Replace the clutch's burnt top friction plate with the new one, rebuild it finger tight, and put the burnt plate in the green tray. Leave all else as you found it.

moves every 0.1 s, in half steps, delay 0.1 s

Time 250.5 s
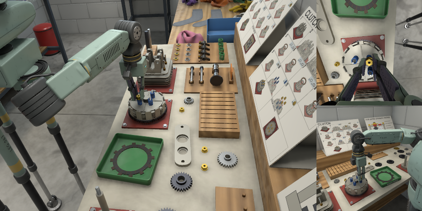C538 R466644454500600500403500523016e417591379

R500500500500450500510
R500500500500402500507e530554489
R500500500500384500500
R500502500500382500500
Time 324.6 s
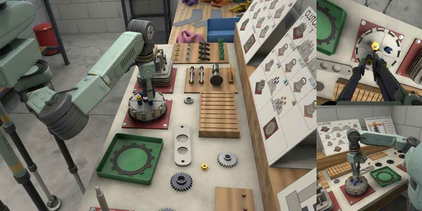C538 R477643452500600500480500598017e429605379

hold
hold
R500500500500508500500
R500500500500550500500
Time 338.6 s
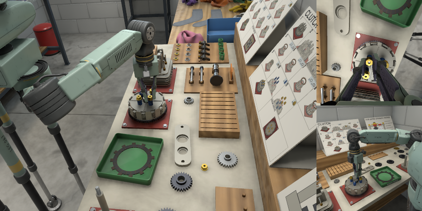C538 R477644452500600500400500494016e423593381

hold
R500500500500502500510
R500500500500502500509
R500498500500500500500
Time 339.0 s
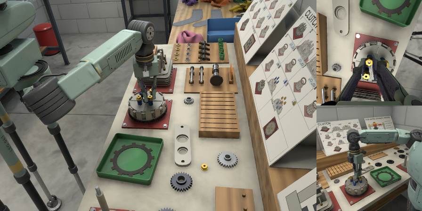C538 R477644452500600500400500495019e423593381

hold
R500496500
R500484500
R503470497500494500500
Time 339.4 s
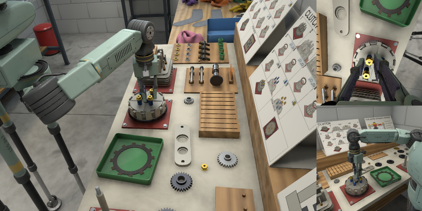C538 R477643452500600500400500494025e423593381

R514466479500468500500e505514495
R527476459500436500500
R539496442500408500500
R544514431500394500500
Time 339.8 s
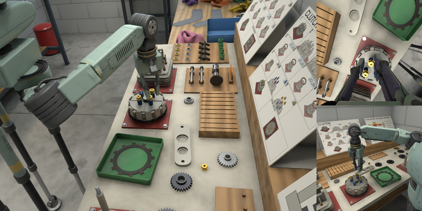C538 R481637446500600500407500463025e424595380

R545524429500388500500
R547526427498386500500
R547526427498386500500
R545524429498390500500
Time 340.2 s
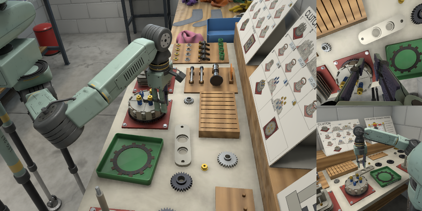C538 R491642431500600500463500407025e426608376

R545524429499388498500
R544524431500390498500e497512495
R545524429500388500500e497506497
R545524429499388498500e500508498
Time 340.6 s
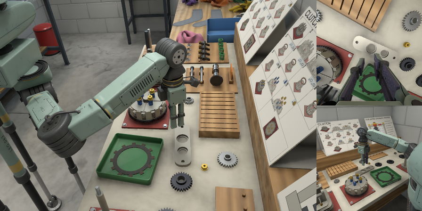C538 R500647416500600501542501409025e426615374

R546526429499388498500e503494503
R546524429499392498500e507492506
R544520433499394498500e513506507
R544522431499390498500
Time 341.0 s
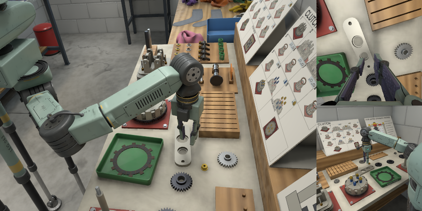C538 R510652401500600501595501469025e427615375

R543526434500396500500e515494514
R541530436498402500500e517492515
R528530455499430498500
R513534481499468498500
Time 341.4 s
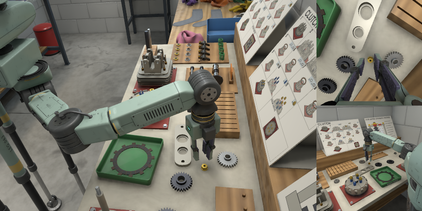C538 R519658387499600501591501540025e431616378

R505526497
hold
hold
R500510498
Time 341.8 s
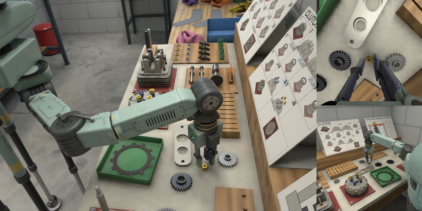C538 R520662386500600500588500548025e431618377

R502520499
R502526500
R502522500
R500514500
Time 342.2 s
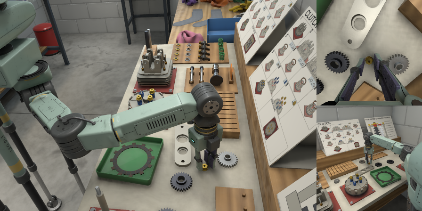C538 R520666386500600500588500547025e431620377

R500504500
hold
R500498500500502500475
hold
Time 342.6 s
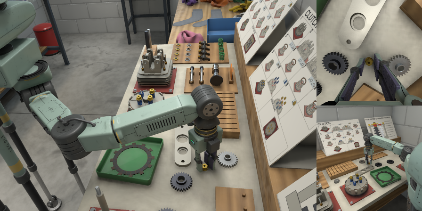C538 R520667386500600500588500547025e431621377

hold
hold
hold
hold
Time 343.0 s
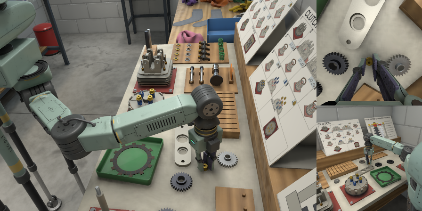C538 R520667386500600500589500547017e431621377

hold
hold
hold
hold
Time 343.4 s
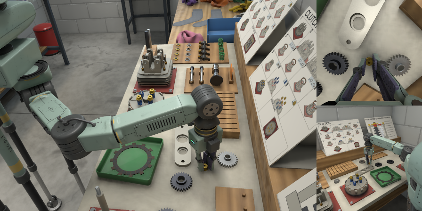C538 R520667386500600500588500547016e431621377

R500484500
R500466502500498500500
R493446513500490500500
R483436527500480500500
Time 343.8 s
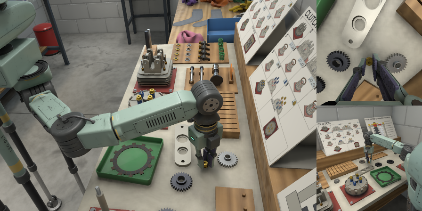C538 R520663386500600500588500548016e431619377

R465444551500462500500e477452494
R448462576500444500500e468462486
R441474586501436502500e470478486
R440474590501432502500e475472492
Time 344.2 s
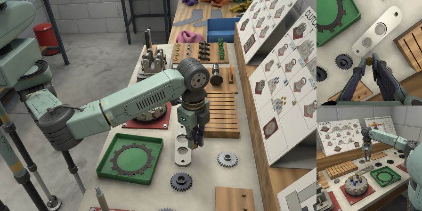C538 R511652399501600499568500573016e427611376

R440474590501432502500e478462499
R440474590501432502500
R440474592501432502500
R440474592502432500500
